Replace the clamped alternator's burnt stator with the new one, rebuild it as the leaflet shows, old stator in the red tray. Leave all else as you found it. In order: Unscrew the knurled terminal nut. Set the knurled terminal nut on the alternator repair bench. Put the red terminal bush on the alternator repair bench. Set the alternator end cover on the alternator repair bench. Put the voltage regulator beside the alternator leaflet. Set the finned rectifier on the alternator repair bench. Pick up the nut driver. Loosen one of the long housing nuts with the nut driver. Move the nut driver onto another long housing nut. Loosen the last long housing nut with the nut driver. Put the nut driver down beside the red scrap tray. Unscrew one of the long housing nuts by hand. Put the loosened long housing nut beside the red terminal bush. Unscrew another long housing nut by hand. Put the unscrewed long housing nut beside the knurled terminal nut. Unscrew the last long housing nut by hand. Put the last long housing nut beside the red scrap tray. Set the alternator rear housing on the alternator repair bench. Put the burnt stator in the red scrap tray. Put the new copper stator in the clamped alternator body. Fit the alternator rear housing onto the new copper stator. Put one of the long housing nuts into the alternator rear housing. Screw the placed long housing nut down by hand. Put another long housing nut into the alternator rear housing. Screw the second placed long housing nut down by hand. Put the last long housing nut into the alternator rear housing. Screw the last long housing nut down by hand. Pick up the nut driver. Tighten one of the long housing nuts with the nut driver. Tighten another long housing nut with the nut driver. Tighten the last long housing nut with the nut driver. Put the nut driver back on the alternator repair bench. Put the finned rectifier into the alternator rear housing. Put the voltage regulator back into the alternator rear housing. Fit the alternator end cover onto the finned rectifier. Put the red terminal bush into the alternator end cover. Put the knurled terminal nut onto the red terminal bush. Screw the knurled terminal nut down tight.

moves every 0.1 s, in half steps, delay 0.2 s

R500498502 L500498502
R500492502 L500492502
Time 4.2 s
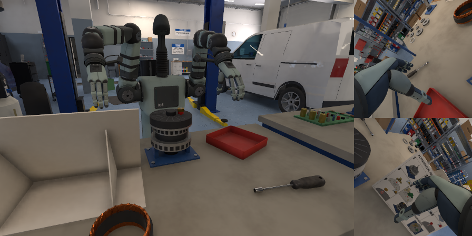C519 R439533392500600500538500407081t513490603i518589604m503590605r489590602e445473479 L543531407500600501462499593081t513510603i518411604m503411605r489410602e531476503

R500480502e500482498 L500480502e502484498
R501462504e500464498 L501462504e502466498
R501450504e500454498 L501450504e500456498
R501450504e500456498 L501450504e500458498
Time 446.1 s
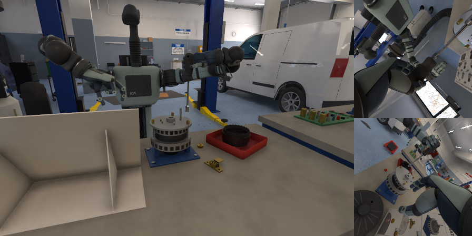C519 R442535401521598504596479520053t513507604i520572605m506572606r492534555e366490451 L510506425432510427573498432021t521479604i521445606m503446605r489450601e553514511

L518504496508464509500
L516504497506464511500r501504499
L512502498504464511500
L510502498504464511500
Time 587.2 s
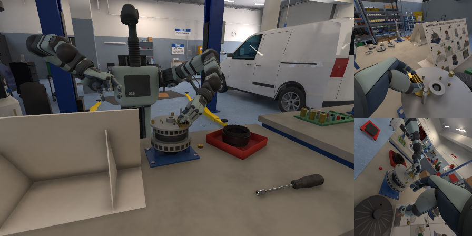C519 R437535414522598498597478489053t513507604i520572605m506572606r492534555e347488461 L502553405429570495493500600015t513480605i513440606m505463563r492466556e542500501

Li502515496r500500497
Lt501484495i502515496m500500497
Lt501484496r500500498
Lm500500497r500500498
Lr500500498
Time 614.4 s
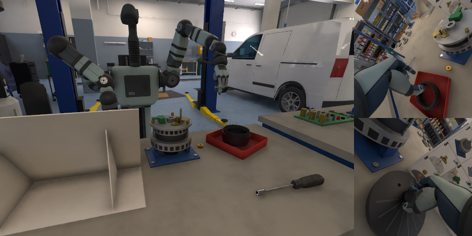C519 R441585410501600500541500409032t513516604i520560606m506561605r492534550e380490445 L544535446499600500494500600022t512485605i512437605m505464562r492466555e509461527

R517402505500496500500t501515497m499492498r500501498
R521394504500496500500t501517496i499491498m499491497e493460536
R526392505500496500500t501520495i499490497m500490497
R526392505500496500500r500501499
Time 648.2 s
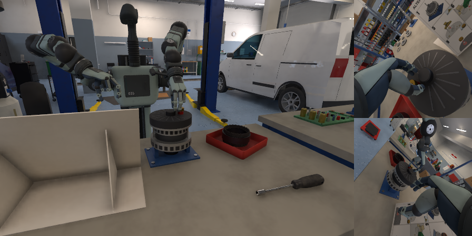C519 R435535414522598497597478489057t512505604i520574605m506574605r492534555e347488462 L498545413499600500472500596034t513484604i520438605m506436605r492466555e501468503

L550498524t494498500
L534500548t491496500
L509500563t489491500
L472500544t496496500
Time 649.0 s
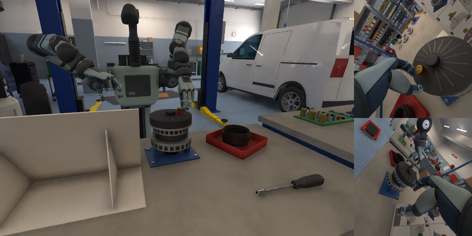C519 R437535414521598497597479489057t512505604i520574605m506574605r492534555e347488461 L505545421499600499471500596037t511484605i518431606m505437606r492466555e505465510

L505498446i500503500m501507499
L535500462i500501500m500502500
L548502494i500499500
L550500514m500499500
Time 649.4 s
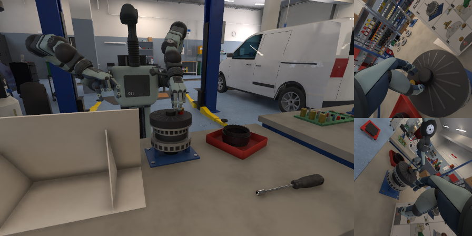C519 R435535414522598497597478489057t512505604i520574605m506574605r492534555e347488462 L498545413499600500472500596034t512484605i520438606m505437605r492466555e501468503

L550500524
L534500546t491496500
L509500562t489491499e517482545
L472500544t497497499
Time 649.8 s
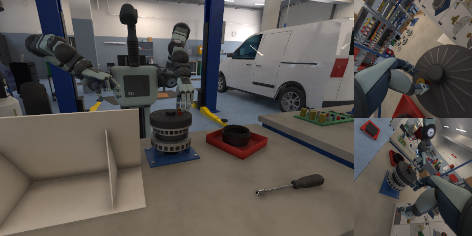C519 R435535414522598497597478489057t512505604i520574605m506574605r492534555e347487462 L505545413498600500473499596041t520491605i520437606m505437606r492466555e505469504

L451496512t499499500
L441498490t502501500
L439498480i501506499
L468498462i501509499
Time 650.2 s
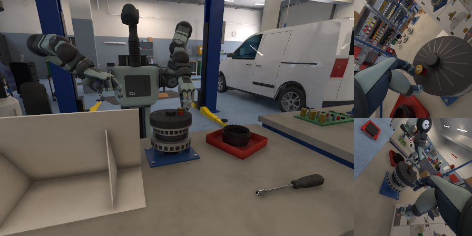C519 R437535414521598497597479489057t512505604i520574605m506574605r492534555e347488461 L505545421499600499471500596037t511484604i518431606m505437605r492466555e506466510

L507498445i500502500m501507499
L535502462m500502499
L544504495i500499500
L526502525
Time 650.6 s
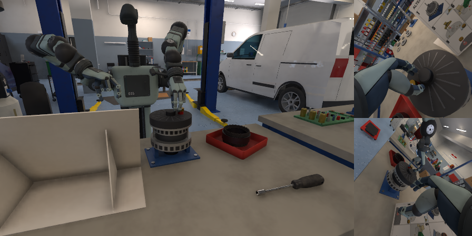C519 R436535414522598497597478489057t512505604i520574605m506574605r492534555e347488462 L497545415499600500472500596035t513484604i520438605m505436606r492466555e501468503

L508500539t494498500
L502500530t492498500
hold
Lt500499500
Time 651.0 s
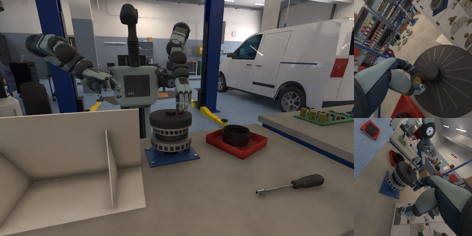C519 R436535414521598497597478489057t512505604i520574605m506574605r492534555e347488462 L503546415499600500472499596036t515485605i520437605m505437605r492466555e504468505

Lt501500500
hold
hold
hold
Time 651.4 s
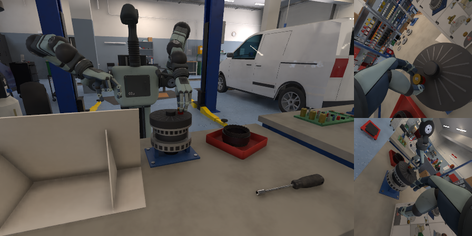C519 R436535414521598498597478489057t512505604i520574605m506574605r492534555e347488461 L503546416499600500472500596034t512484605i520437605m505437605r492466555e504467506

hold
L496496519
L486494533
L470494524
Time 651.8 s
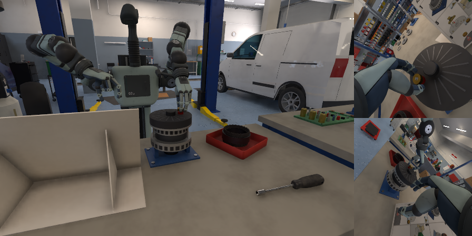C519 R436535414521598497597478489057t512505604i520574605m506574605r492534555e347488461 L503546416499600500472500596034t512484605i520437605m505437605r492466555e504467506

L461498500m500503500
L477500466i499504500
L507500445i500501500m500509499
L533500461m500503500
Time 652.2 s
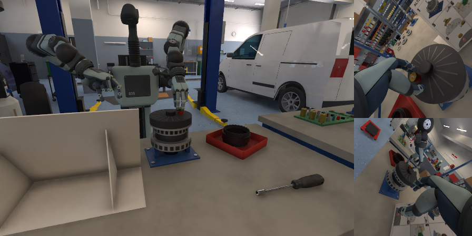C519 R436535414521598498597479489057t512505604i520574605m506574605r492534555e347488461 L499545419499600500472500596039t512484605i520435605m505429606r492466555e502466508

L545502493m500501500
L550500514m500499500
L550498524
L534500546
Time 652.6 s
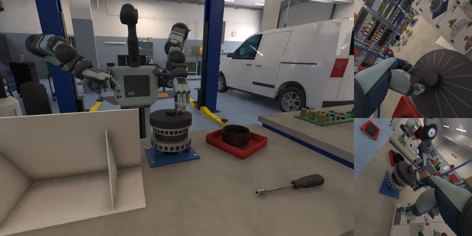C519 R436535413522598498597478489057t512505604i520574605m506574605r492534555e347488461 L501545411498600500473499596035t515485605i520437605m505438605r492466555e503469502

L505500562t491492499
L470500543t498497500
L451496510t500499500
L441498490t502501500i500501500
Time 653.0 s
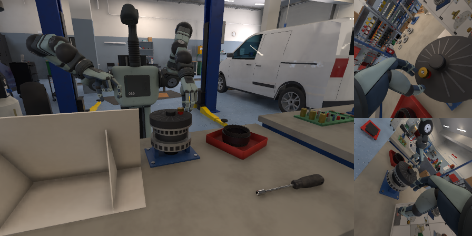C519 R437535414521598497597479489057t512505604i520574605m506574605r492534555e347488461 L508546420498600500472499596035t512485605i520437605m505437605r492466555e507466509

L437498480i501507500
L466498462i501509499
L504500448i500503500m501507499
L535502462
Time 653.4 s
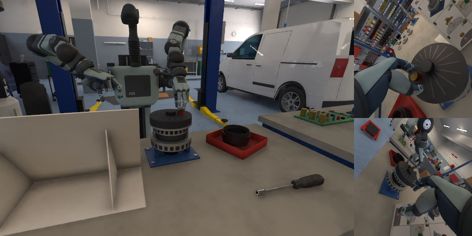C519 R437535413521598498597479489057t512505604i520574605m506574605r492534555e347488461 L499545419499600500472500596039t512484604i520435606m504431606r492466555e502466508

L547502492i500499500m500501500
L552500514
L550498524t495498500m500499500
L532500547t491495500
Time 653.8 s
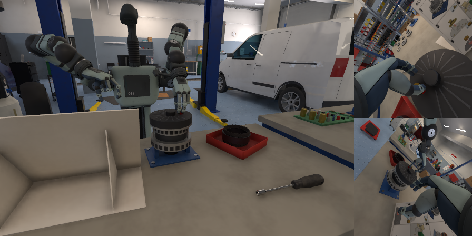C519 R436535414521598498597478489057t512505604i520574605m506574605r492534555e347488462 L502545411498600500473499596036t517487605i520438605m505437605r492466555e503469502

L503500563t491491499
L470500543t498497500
L451496510
L441498490t502501500
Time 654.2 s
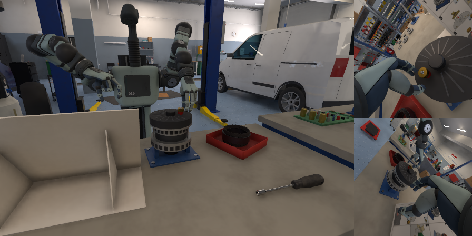C519 R437535414521598497597479489057t512505604i520574605m506574605r492534555e347488461 L508546420498600500472499596035t512485605i520437605m505437605r492466555e507466509

L439498482i501507500
L466498462i501510500
L503498446i500503500m501508499
L535502462m500503500
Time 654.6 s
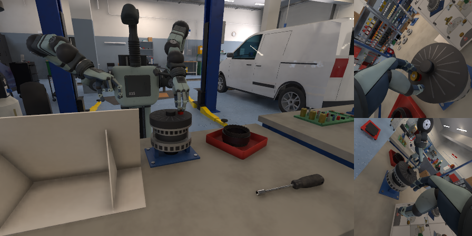C519 R437535413521598498597479489057t512505604i520574605m506574605r492534555e347488461 L499545419499600500472500596039t512484604i520435605m504430606r492466555e501465508

L549502492i500499500m500501500
L552500514i500499500
L550500524t495498500
L532500547t491495500e527490531
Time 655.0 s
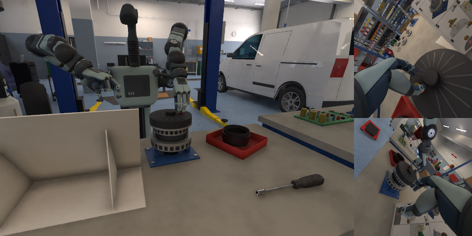C519 R436535414521598498597478489057t512505604i520574605m506574605r492534555e347488461 L502546411498600500473499596036t518487605i520438605m505437605r492466555e502469502

L503500563t491492499
L472498543t497497500
L451496510t500499500
L441498490t501501500
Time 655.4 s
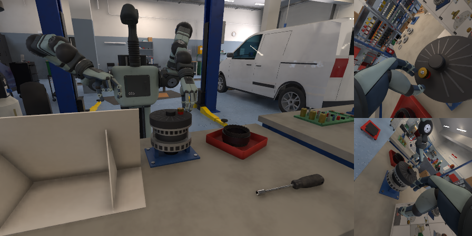C519 R437535414521598497597479489057t512505604i520574605m506574605r492534555e347488461 L507546420498600500472499596035t513485604i520437605m505437605r492466555e507466509

L435498481t501501500
L461498461i501510499
L495498444i501506499
L531500461i500501500
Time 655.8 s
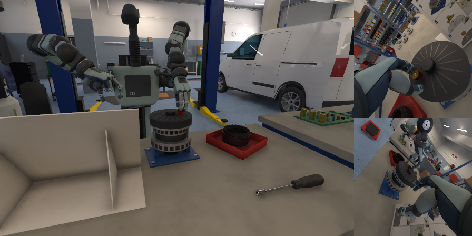C519 R437535414521598498597479489057t512505604i520574605m506574605r492534555e347488461 L500546419499600500471500596040t512484604i520433606m503431606r492466555e502466508

L544502495
L530502527
L510502539
L500500529t493498500
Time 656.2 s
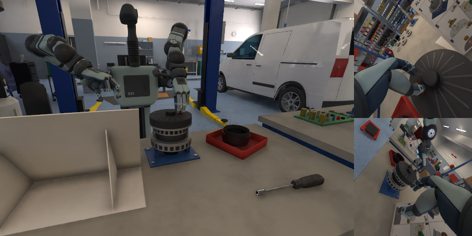C519 R436535413522598498597478489057t512505604i520574605m506574605r492534555e347488462 L501546411498600500473499596036t516486605i520438605m505437605r492466555e503469502

L497500513t498499500
hold
hold
hold
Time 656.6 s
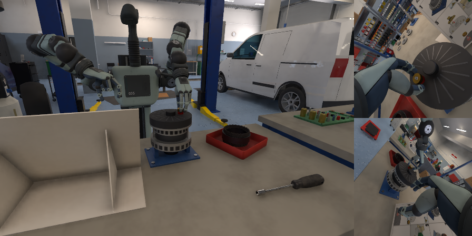C519 R436535414521598497597478489057t512505604i520574605m506574605r492534555e347488461 L502546417498600500472500596035t512485605i520437605m505437605r492466555e504467506

Lt501500500
hold
hold
L500498502500494500500
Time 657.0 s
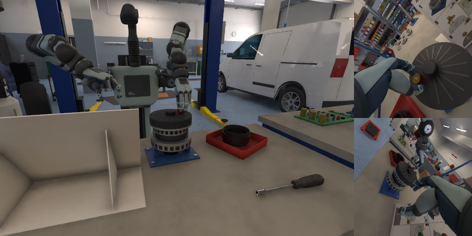C519 R436535414521598497597478489057t512505604i520574605m506574605r492534555e347488461 L502546417499600500472500596035t512485605i520437605m505437605r492466555e504467506

L500498502500486500500
L500498502500478500500
L501500504500472500500
L503500504500468500500
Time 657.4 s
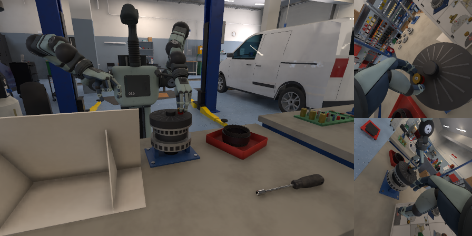C519 R436535414521598497597478489057t512505604i520574605m506574605r492534555e347488461 L502546417499600500468499595035t513485605i520437605m505437605r492466555e503467505

L503500504500468500500
L500498502500470500500
L501498504500472500500
L503498504500478500500
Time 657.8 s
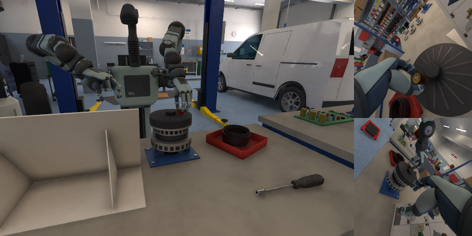C519 R436535414521598497597478489057t512505604i520574605m506574605r492534555e347488461 L503546417499600500451499587035t513485605i520437605m505437605r492466555e497467503

L503500504500486500500
hold
L501500504500498500500
hold
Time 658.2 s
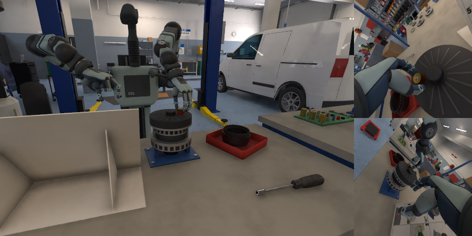C519 R436535414521598497597478489057t512505604i520574605m506574605r492534555e347488461 L503546417499600500435499576035t513485605i520437605m505437605r492466555e493468501

Lt500496500i500503500m500504500
Lt500495500i500505500m500505500
Lt500495500i500505500m500505500
Lt500495500i500505500m500505500
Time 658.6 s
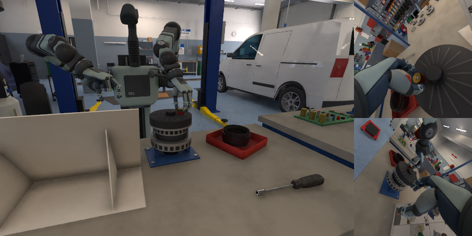C519 R436535414521598497597478489057t512505604i520574605m506574605r492534555e347488461 L503546417499600500434499576031t513483605i520439605m505439605r492466555e493468501

Lt500495500i500505500m500505500
Lt500495500i501500500m500505500
Lt500495500i500499500m500505500
Lt500494499i499505499m500503499
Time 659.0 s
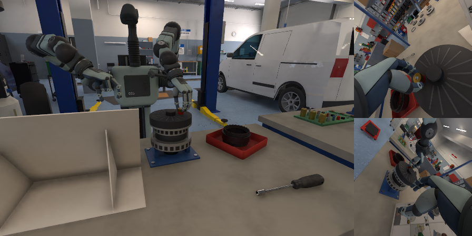C519 R436535414521598497597478489057t512505604i520574605m506574605r492534555e347488461 L503546417499600500435499576021t513477605i520443606m505445606r492466555e493468501

Lt501482494i498512497m500509496r500500498
Lt502476490i498515496m499512494
L500500502500508500500r500500497
L502498502500524500500t503475490i498515496m500513494
L502498502500536500500i498515495r500500498
L502498502498540500500t502473489i498516495m500514494r500500498
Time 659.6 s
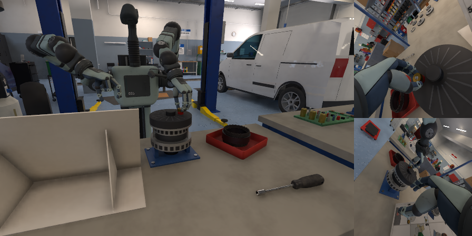C519 R436535414521598497597478489057t512505604i520574605m506574605r492534555e347488461 L503546417499600500436499577016t513475604i520445606m504447605r492466553e493468501

L500498502498542500500t501469486i498518494m499515493r500500498
L498498500500542500500t500466483i497519493m499515492r500500498
L498498500500540500500t498466483r500500498
L500498502498540500500r500499498
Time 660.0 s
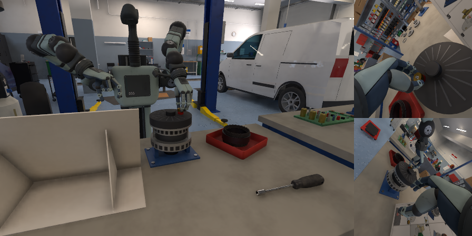C519 R436535414521598497597478489057t512505604i520574605m506574605r492534555e347488461 L503546417499600500456500590016t517475605i520445606m505448605r492466551e500467505

L500498502498540500500t496468484m502514493
L500498500500540500500
L498498500500532500500i499521492r500499499
L492496502500518502500
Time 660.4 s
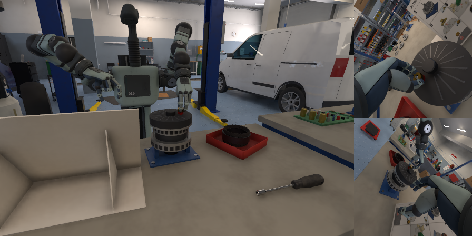C519 R436535414521598497597478489057t512505604i520574605m506574605r492534555e347488461 L503546417499600500483500599015t518474604i518444606m503450605r492465549e508468507

Lt503469484i497523491
L487498507t510480490i496521493m498510495r500499499
hold
Li499518492m499512494
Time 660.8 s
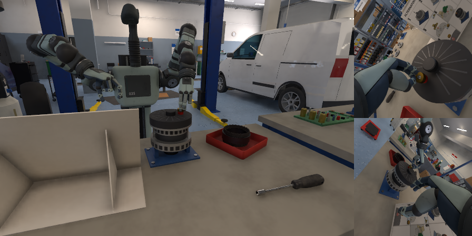C519 R437535413521598498597479489057t512505604i520574605m506574605r492534555e347488461 L504546415499600500501500600000t507458598i519449605m506455602r492464547e511469507

Lt510483491i497520492m500514493
L490498510t509487493i497517493m502513493r500501501
L490494512t508502501i498506497m503503497r500502504
L490490512t506521505i499493499m501489500r500500505
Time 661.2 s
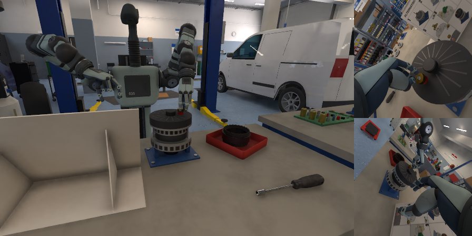C519 R436535413521598498597479489057t512505604i520574605m506574605r492534555e347488462 L504546415499600499501501600000t506457598i521449606m501453604r492463547e511469507

L490488512t505528506i500489499m500484500r500501507
L490488510500496500500t506529506i500488500
L495496505500486500500t507522503i499492500m500493501
L500500498502478500500t503507501i499498500
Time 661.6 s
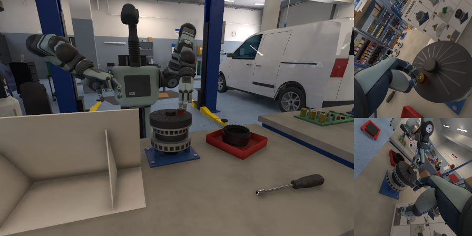C519 R437535414521598498597479489057t512505604i520574605m506574605r492534555e347488462 L504545416499600500501500600004t506463599i520445605m505447604r492465551e511468508

L502502498502468500500t501500500r500501501
L500500500500462500500t499497500i500501500
L499498504500460500500
L499498504500460500500
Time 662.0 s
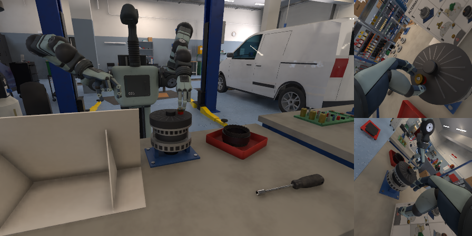C519 R436535414521598497597478489057t512505604i520574605m506574605r492534555e347488462 L503544417499600500491499600038t514488605i520436605m505437605r492466555e507467507

L500498502500460500500
L500498502500462500500
L500500502500464500500
L501500504500468500500
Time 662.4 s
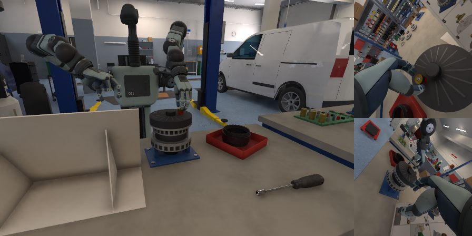C519 R436535414521598497597478489057t512505604i520574605m506574605r492534555e347488462 L503544416499600500459500591036t513485604i520437605m505437605r492467556e499466505

L499498504500476500500
L500498502500486500500
hold
hold
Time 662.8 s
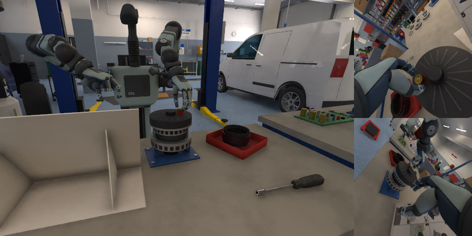C519 R436535414521598497597478489057t512505604i520574605m506574605r492534555e347488461 L503544416499600500440500580035t513485604i520437605m505437605r492467556e493467503

L503498504500500500500
L501498504
hold
hold
L500508502
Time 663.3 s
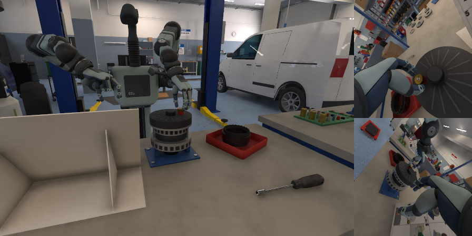C519 R436535414521598497597478489057t512505604i520574605m506574605r492534555e347488461 L502544417499600500437499578035t513485604i520437605m505437605r492467556e493467502

L501514504t500498500i500501500m500502500
L501512504t500495500i500504500m500505500
Li500504500m500505500
Lt500496500i500504500m500505500
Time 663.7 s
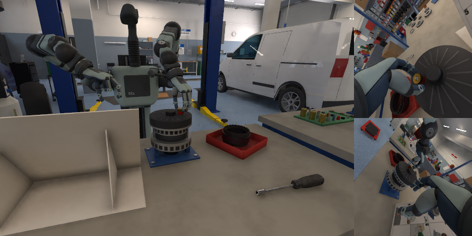C519 R436535414521598497597478489057t512505604i520574605m506574605r492534555e347488461 L502546417499600500437499578034t513484604i520437605m505438605r492467556e493468502

Lt500496500i500504500m500505500
Lt500496500i500504500m500505500
Lt500496500i500504500m500501499
Lt500496500i500502500m500500499
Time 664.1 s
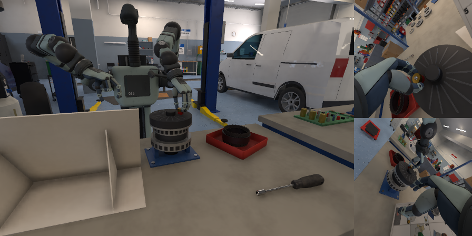C519 R436535414521598497597478489057t512505604i520574605m506574605r492534555e347488461 L502546417499600500437499578023t513479605i520442605m505444606r492467556e493468501

Lt500495499i500502500m500504499
Lt501483495i499508498m500511497r500500498
L500500502500502500500t502477491i498512496m499515494
L500500502500516500500r500500497
L501498504500530500500t503477491i498513496m500515494
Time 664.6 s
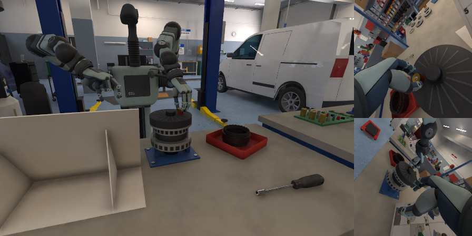C519 R436535414521598497597478489057t512505604i520574605m506574605r492534555e347488461 L502546417499600500437499578019t513475604i520444605m505445606r492467555e493468501

L503498504498536500500t503477491r500500498
L500498502498536500500r500500498
L498498502498524500500t500473488i499514495m499514493r500500498
Lt499470486i498516494m499516492r500500498
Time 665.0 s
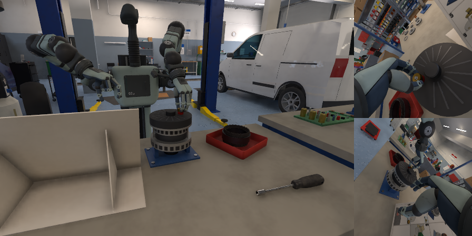C519 R436535414521598497597478489057t512505604i520574605m506574605r492534555e347488461 L503546417499600500455500589017t516475604i519445605m506447605r492466552e497467504

Lt499468485i498518494m499516492r500500498
Lt498469485r500500498
Lr500499498
hold
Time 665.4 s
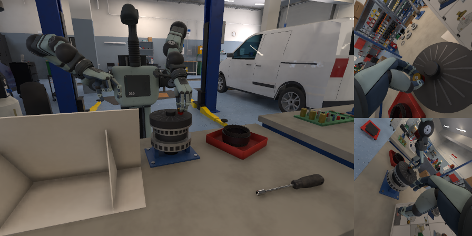C519 R436535414521598497597478489057t512505604i520574605m506574605r492534555e347488461 L503546417499600500461500592016t517474604i520445605m505447605r492466549e500467505

L498498502500502500500
L498498500500516500500
L498498500500528500500t497469485i497517493r500499499
L498498502500524500500
hold
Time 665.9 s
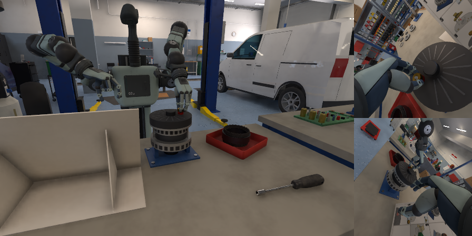C519 R436535414521598497597478489057t512505604i520574605m506574605r492534555e347488461 L503546417499600500465500594015t517474604i520445605m505447605r492466548e501467505

hold
L498498500500518500500
L498498500500534500500t495469484r500499500e539510502
L498498502498540502500
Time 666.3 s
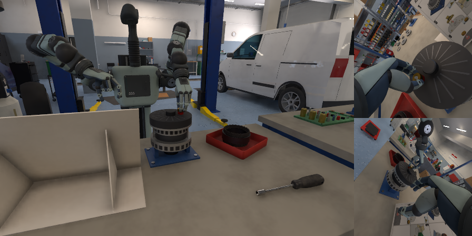C519 R436535414521598497597478489057t512505604i520574605m506574605r492534555e347488461 L503546417499600500474500597015t517474604i519445605m504448605r492465547e503467506

L498498502498538502500
L498498502498526500500t493469484
hold
hold
